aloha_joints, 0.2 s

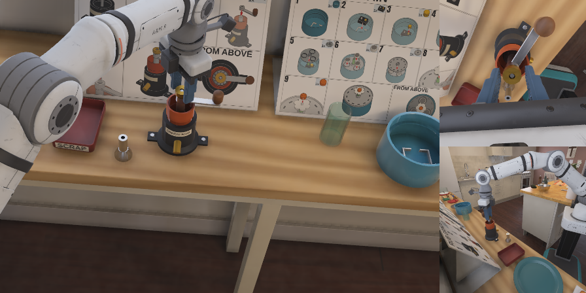R joints 51 52 54 0 74 23, 508 -544 158, 0 0 -100, -96 -29 0, 35. Torso joints 537. Camera -305 -253 1055, 57 -28 -78, -31 -94 11
[0.882, 0.903, 0.941, 0.001, 1.292, 0.393, 0.32, 0.537]

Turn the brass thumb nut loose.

[0.883, 0.906, 0.935, 0.005, 1.298, 0.909, 0.32, 0.537]
